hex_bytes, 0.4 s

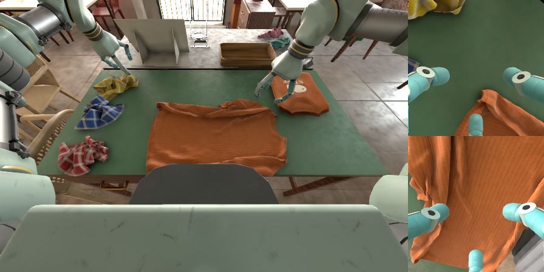R 243 358 410, -17 98 0, -17 -3 -98, 69, tips 0 -42 146, 37 21 147, -37 21 147. L -365 359 604, 9 94 34, 49 -34 80, 69, tips 0 43 146, 36 -21 147, -37 -22 147. Base. Head 0 58. Camera 1387, 0 85 53, 100 0 0

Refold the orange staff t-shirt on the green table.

7DE6CB8CB88F85E77180C8008008008008008007EE8087FF7047B88A787B7EF7C97DD8008217FF8177F78007ED7FA7FF800800800800800
